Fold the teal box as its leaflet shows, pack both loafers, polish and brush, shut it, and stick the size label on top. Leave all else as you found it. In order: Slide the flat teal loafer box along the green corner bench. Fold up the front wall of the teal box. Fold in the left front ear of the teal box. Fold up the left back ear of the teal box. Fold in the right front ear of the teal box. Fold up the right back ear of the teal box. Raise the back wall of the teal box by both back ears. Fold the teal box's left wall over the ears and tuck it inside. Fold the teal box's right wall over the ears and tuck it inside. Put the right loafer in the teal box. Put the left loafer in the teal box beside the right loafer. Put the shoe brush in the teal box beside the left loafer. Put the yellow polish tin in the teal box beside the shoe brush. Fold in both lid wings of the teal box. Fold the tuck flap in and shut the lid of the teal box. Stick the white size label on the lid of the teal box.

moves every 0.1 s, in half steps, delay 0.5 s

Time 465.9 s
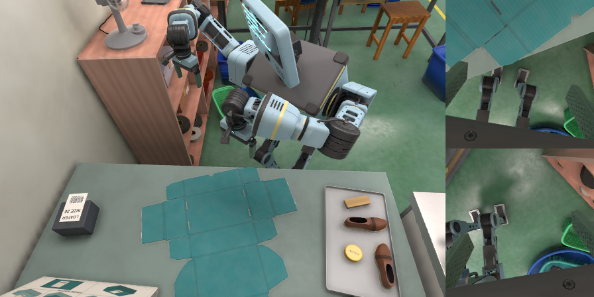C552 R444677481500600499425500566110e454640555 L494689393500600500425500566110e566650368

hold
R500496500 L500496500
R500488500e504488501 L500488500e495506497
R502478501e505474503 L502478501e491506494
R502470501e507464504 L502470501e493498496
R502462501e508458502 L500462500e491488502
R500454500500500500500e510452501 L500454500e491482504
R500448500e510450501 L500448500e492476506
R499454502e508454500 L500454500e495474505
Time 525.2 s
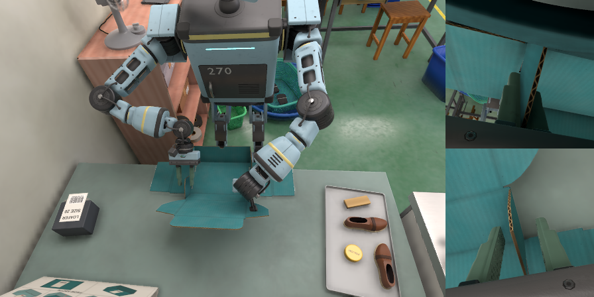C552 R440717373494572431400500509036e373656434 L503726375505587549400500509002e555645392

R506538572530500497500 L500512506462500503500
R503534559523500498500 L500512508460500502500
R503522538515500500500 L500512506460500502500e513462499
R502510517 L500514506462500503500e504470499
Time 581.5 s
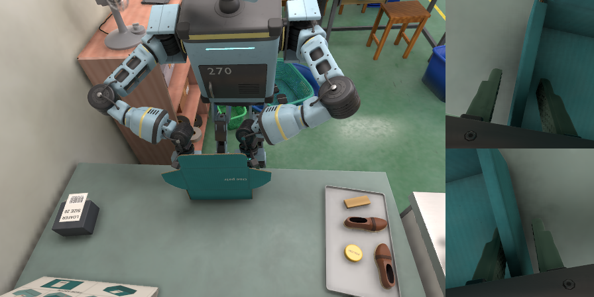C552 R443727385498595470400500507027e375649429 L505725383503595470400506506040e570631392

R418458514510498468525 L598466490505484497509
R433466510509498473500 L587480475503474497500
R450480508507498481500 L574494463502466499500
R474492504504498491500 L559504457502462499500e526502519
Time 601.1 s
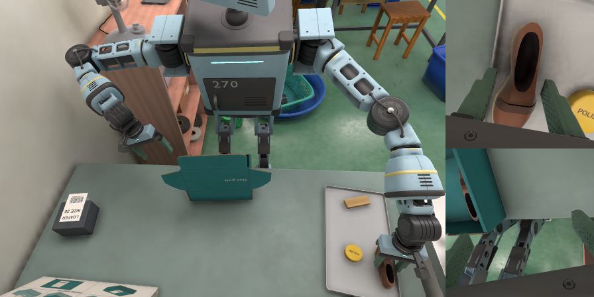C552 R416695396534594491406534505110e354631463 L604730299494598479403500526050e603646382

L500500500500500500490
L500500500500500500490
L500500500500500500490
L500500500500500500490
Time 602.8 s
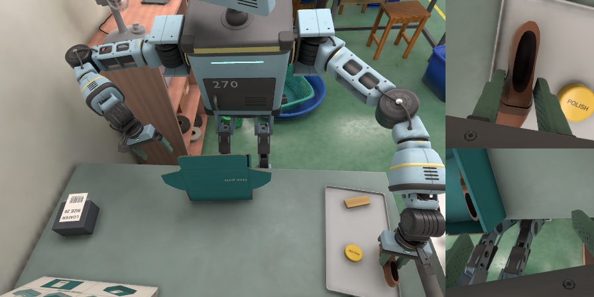C552 R416695396534594491406534505110e354632463 L603721300494597478403500525033e609638384

L429490581502494501500e523494524
L429490581499494502500e514490516
L428488580499494502500
L429490583502494501500
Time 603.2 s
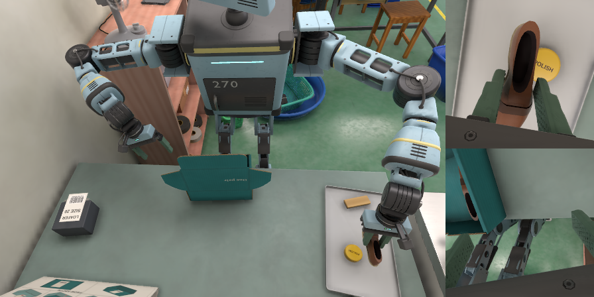C552 R416695396534594491406534505110e354632463 L591714314495597477402501522033e620627392

L429488581
L430490579500496500500
L430490579500494500500e482494481
L429490581500494500500e477494476
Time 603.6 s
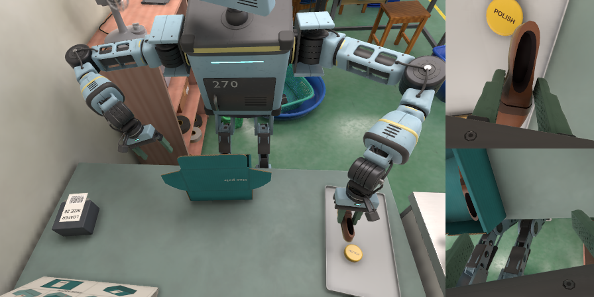C552 R416695396534594491406534505110e354631463 L578712330496597478402500518033e625625397

L429490581500494500500e467496467
L429490581501494502500e458500462
L429490581501494502500e449506458
L425490576500494500500e433506448
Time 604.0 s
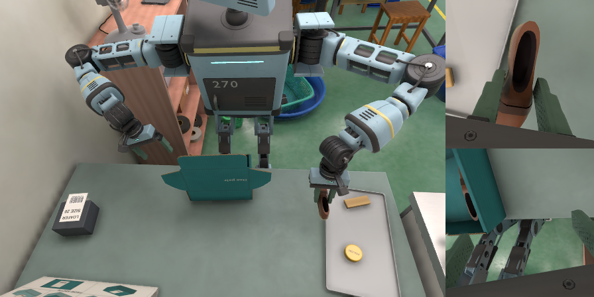C552 R416695396534594491406534505110e354632463 L561709350497597477401500514033e624625397

L418492568500494500500e414508441
L409494555e400508439
L401494538502498501500e386510446
L396496521502498501500e384510453
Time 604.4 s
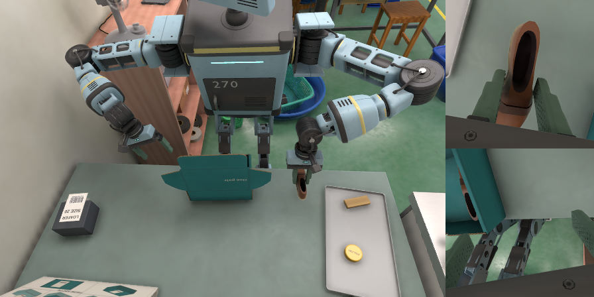C552 R416696396534594491406534505110e354632463 L545707368498597477400500509033e617624390

L394496504e387508467
L394500493e393510476
L393498489e398508486
L393500489e401510493
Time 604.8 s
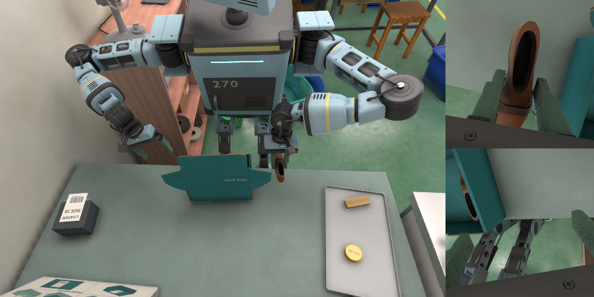C552 R416695396534594491406534505110e354631463 L528705383499597477400500506033e599625378

L391498488e403510500
L396504488e407514507
L398512488e410516512
L424540491e431530513
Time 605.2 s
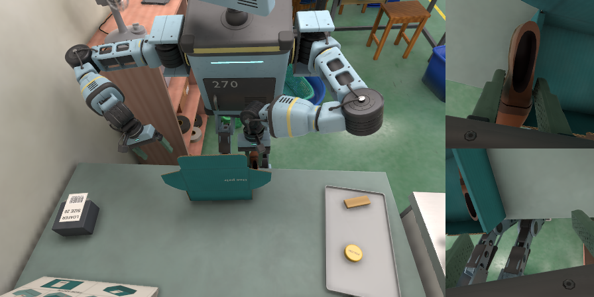C552 R416695396534594491406534505110e354632463 L508705386500597478400501505033e574628370

L462578494e462552511
L491594496499500502500e485556511
L503588497e494552509
L503566497e496538507
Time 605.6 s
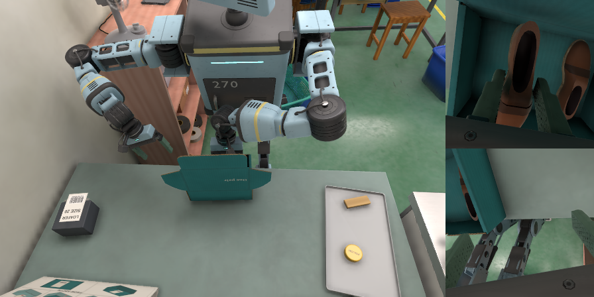C552 R416695396534594491406534505110e354632463 L481705383500597478400501505033e552630370

L502546501500500500513
L500524500
L502512501
hold
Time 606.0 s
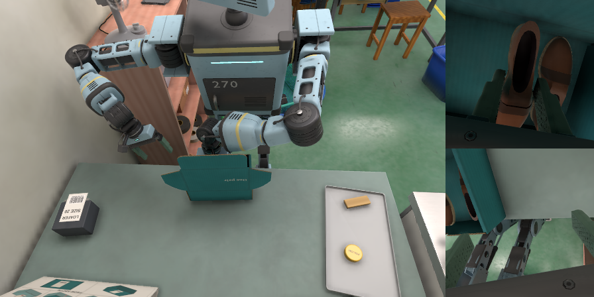C552 R416695396534594491406534505110e354631463 L471719382499597478400500505033e541640373

hold
hold
L499472502
L501440504
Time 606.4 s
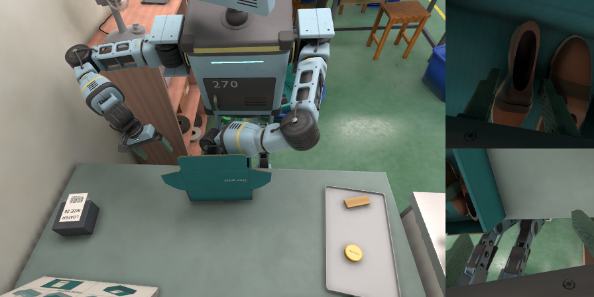C552 R416695396534594491406534505110e354631463 L471730381499597477400500504044e540646374

L501414511e507446489
L510406519500500500506e511440488
L541426517e540450488
L578456512500500500513e570466485
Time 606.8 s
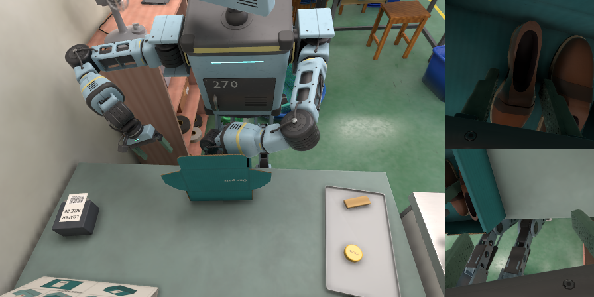C552 R416695396534594491406534505110e354631463 L471730381499597477400500505046e540646374

L601478508e590476486
L610492508501500498507e597486492
L608494505e599484499
L608496505501500498507e604484506
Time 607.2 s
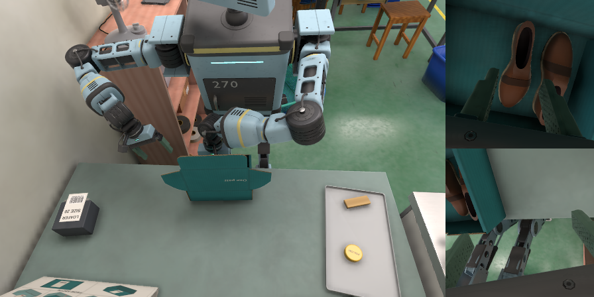C552 R416695396534594491406534505110e354632463 L473711384498597477400499505052e542636372

L608496505500498500500e608486513
L609496503500496500506e610486522
L608498497501488498500e612490531
L604498488501478498504e607492540
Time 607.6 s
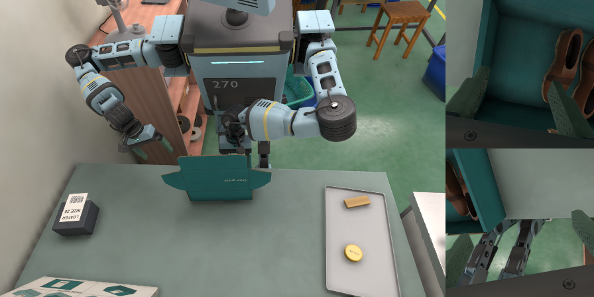C552 R416695396534594491406534505110e354632463 L495707386499597477400500505066e560630369

L592500480501468498500e593494541
L574502476500464500500e571498537
L558502474500462500500
L548502473501462498503
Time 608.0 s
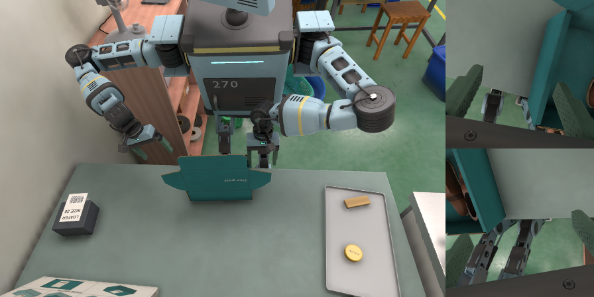C552 R416695396534594491406534505110e354632463 L516706387499597477400499503079e584627372

L544502474501462498500
L542502474500462500500
L540502473500462500500
L540502473500462500503
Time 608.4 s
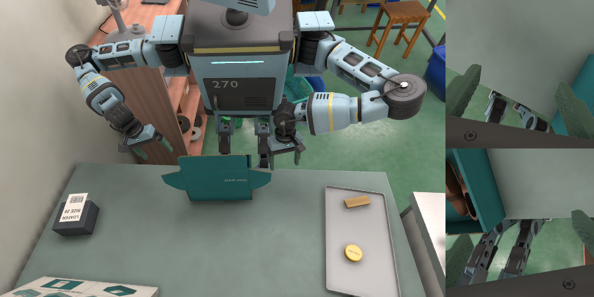C552 R416695396534594491406534505110e354632463 L535706383503597478402499482083e605626381

L539502475500464500500e522496518
L541502476500464500500e520496518
L540502473500462500500e520498518
L540504473500462500504
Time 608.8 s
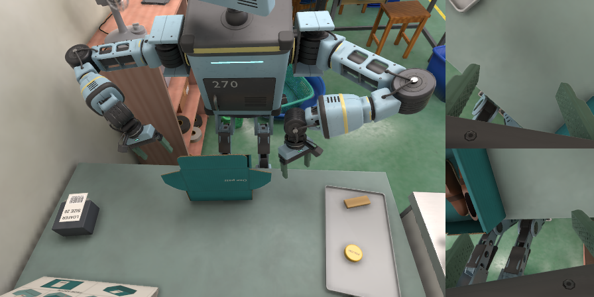C552 R416695396534594491406534505110e354632463 L546706376511597480413500451086e613627386

L539502475500464500500
L541504478500464500500
L539502475498462499500
L539502475500462500503
